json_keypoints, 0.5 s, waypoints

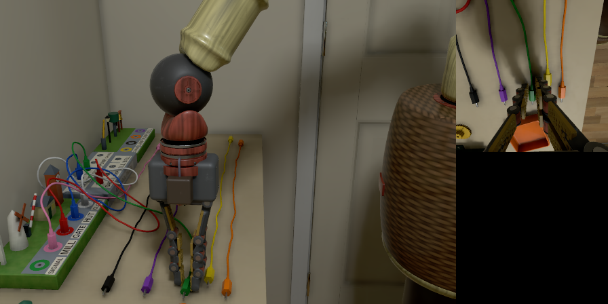R 516 361 22, -1 8 -100, -99 -11 0, 13. Base. Camera 342 902 433, 19 -91 -36, -98 -20 -1
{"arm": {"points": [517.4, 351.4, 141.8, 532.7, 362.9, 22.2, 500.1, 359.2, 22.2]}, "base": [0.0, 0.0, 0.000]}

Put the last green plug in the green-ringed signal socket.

{"arm": {"points": [566.1, 304.5, 234.4, 572.2, 314.1, 114.5, 555.4, 302.7, 114.5]}, "base": [0.2, 0.0, 0.000]}
